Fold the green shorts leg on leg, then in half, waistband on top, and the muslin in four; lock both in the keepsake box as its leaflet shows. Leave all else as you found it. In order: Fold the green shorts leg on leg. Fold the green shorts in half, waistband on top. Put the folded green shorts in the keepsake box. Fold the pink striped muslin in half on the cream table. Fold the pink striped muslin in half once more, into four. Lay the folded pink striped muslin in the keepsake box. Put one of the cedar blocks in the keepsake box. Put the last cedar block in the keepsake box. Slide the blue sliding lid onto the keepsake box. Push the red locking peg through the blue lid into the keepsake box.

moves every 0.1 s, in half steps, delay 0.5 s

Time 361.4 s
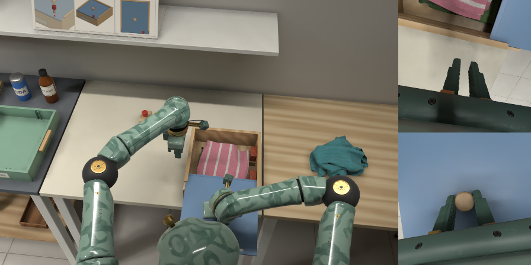C550 R516783406498592539600500506029e587714382 L482770455502600503488503401015e434720400

R505496538 L479494513507500495500
R504496534 L481494513507500495500
R504498528 L483496510506500497500
R502498516 L491498505
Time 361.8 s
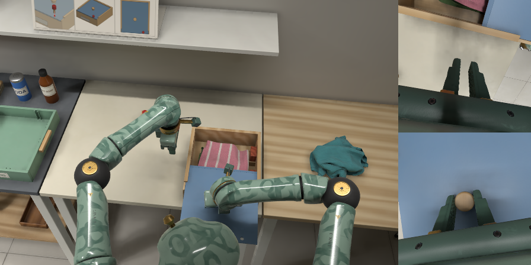C550 R517782415498592539600500506029e588716382 L477769459507599508489509401015e429720399

L496498501
hold
R500496498500500500500
hold
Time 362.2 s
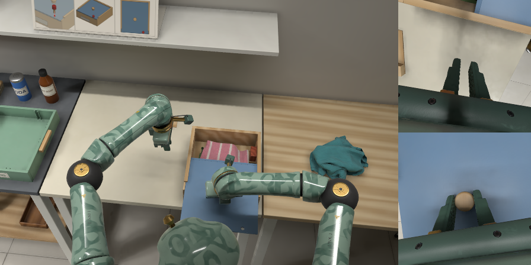C550 R518782423498592539600500506029e588718383 L473768462510599513489515402015e424721398

R500496500
R502498512
R503498526
R505498538
R505496542
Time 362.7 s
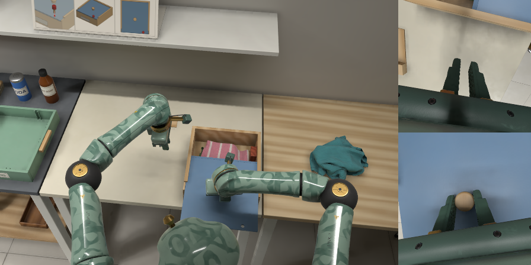C550 R518782424498592539600500506029e588719383 L472768462510599514489515402015e423722398

R506498546
R506498548
R506496548
R504496544
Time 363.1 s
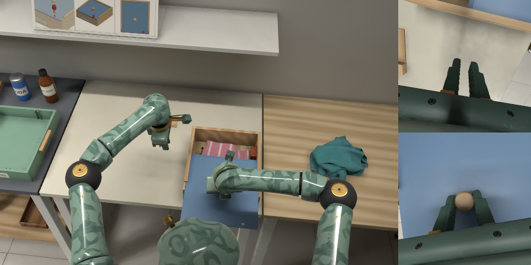C550 R518782427498592539600500506029e587720383 L472768462510599514489515402015e423722398

R503496538
R504496532
R505496520
hold
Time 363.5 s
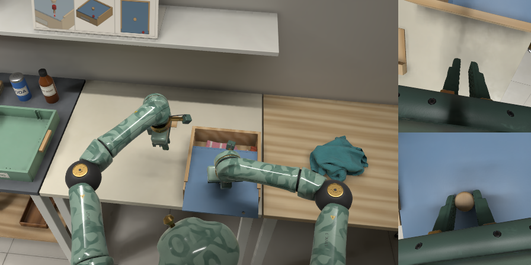C550 R519783437498592539600500506029e585722384 L472768462510599514489515402015e423722398

hold
hold
R501498522
R504498544
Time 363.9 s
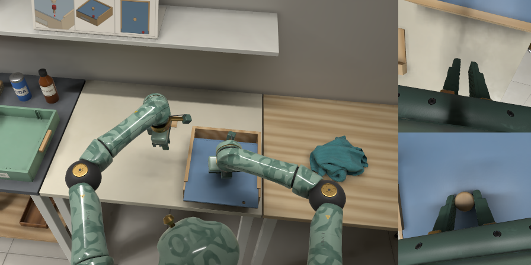C550 R520782446498592539600500506029e582725385 L472768462510599514489515402015e423722398

R502498534
R502496512
hold
hold
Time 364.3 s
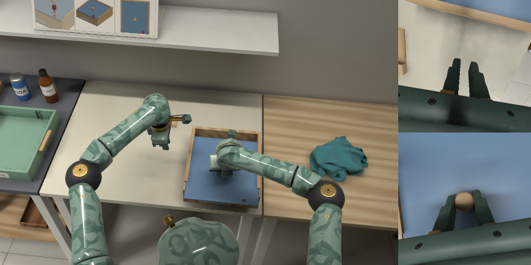C550 R520782447498592539600500506029e582725386 L472768462510599514489515402015e423722398

R501498504
R501498508
hold
hold
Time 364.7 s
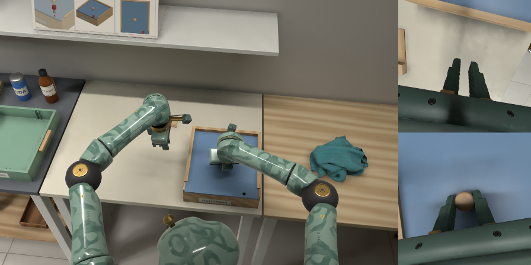C550 R521782453498592539600500506029e579727386 L472768462510599514489515402015e423722398

hold
R502496502
R503496504
hold
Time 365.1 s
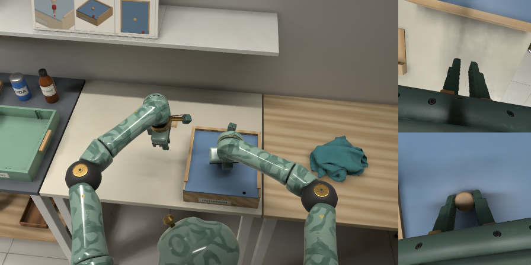C550 R521783454498592539600500506029e578727387 L472768462510599514489515402015e423722398

hold
R500498502
R501498504
hold
hold
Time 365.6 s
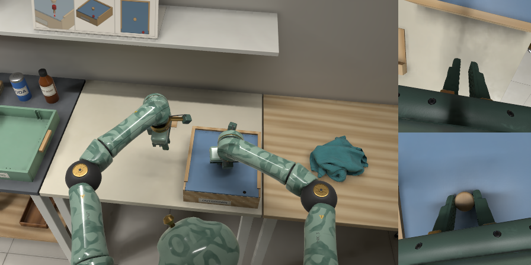C550 R521782455498592539600500506029e578727387 L472768462510599514489515402015e423722398

hold
R500496498
R500498498500500500517
hold
hold
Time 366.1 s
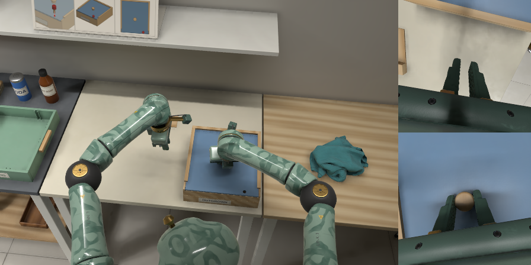C550 R521782455498592539600500506029e578727387 L472768462510599514489515402015e423722398

hold
hold
hold
hold
R500498498
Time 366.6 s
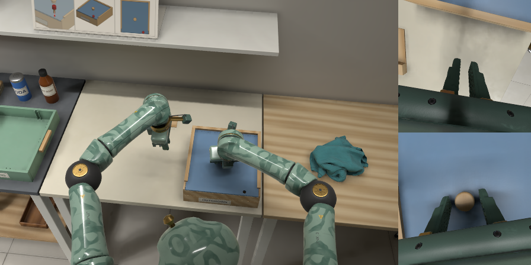C550 R521782455498592539600500506046e578727387 L472768462510599514489515402015e423722398

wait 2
R501480494496500501500 L487504496496492501504
R503460490492500499500 L473508493494484503509
R504450485490500499500 L463512493492480503500
R505454479488500500503 L460514491490478503503
R513466474484498500500 L459518493490476503500
R518474471480496499504 L459520495491474505504
R528482464477494497500 L459520495493472505500e489496495
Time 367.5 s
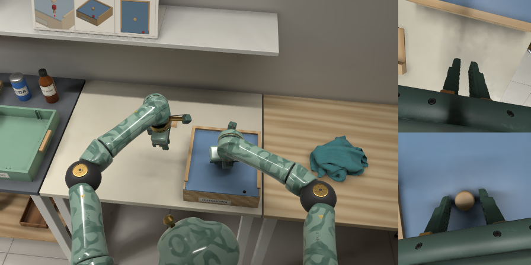C550 R521781455498592538600500506046e578726387 L472769462510599513491514401016e423722398

R537484457475492497500 L461520495494472503503
R546488450475492497500 L465518495494472503500
R548492449475494497504 L469518496494474503500
R548496451477494497500 L473516497494478503500
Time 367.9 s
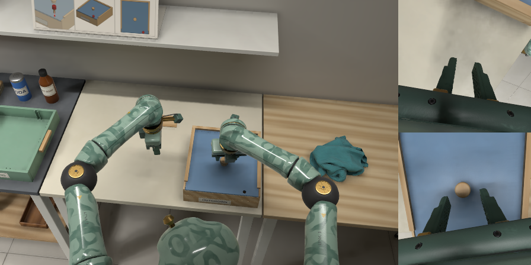C550 R523772451498595530600500506049e578721386 L463772461506600508507508401027e420722397

R543496458482496498500 L479514497496482503500
R527498472488498500500 L488508498498488502500
L496502499500496500503
L500500500500500500500
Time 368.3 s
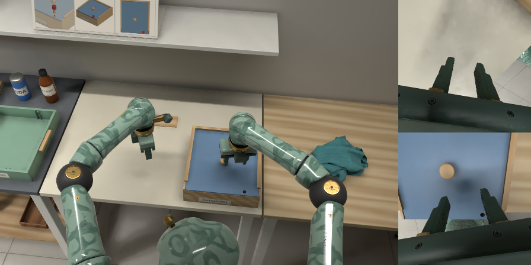C550 R530769443499599513599500512051e583718384 L455777460502600503527503404034e418722396

R500500498
hold
L500498498500500500503
hold
